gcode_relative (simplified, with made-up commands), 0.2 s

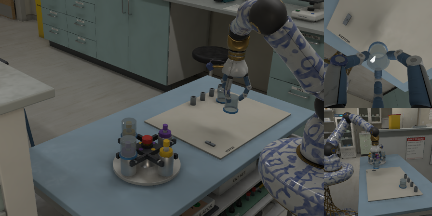R 441 -56 149, 0 -1 -100, 22 -97 1, 40, tips 0 -27 145, 24 14 145, -25 15 145. Base. Camera -310 1124 764, 61 -66 -44, -72 -69 3

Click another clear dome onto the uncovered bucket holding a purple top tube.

G91 G1 X8.1 Y47.1 Z10.2 A-0.1 B0.1 C0.8 S25.8
